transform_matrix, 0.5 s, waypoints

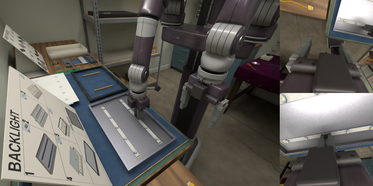R 462 -74 851, -7 0 -100, -26 -97 1, 12. L 464 158 1011, 0 2 -100, -26 -97 -2, 94. Base. Camera 841 212 1306, -66 -50 -57, -63 78 5
right matrix: 0.963 -0.260 -0.070 0.462 -0.260 -0.966 0.003 -0.074 -0.068 0.015 -0.998 0.851; gripper: 0.012
left matrix: 0.966 -0.260 0.003 0.464 -0.260 -0.965 0.015 0.158 -0.001 -0.016 -1.000 1.011; gripper: 0.094
base: 0.000 0.000 0.000

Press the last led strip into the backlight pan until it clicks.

right matrix: 0.963 -0.260 -0.067 0.461 -0.259 -0.966 0.022 -0.075 -0.071 -0.004 -0.997 0.841; gripper: 0.007
left matrix: 0.966 -0.260 0.003 0.464 -0.260 -0.965 0.017 0.158 -0.001 -0.017 -1.000 1.012
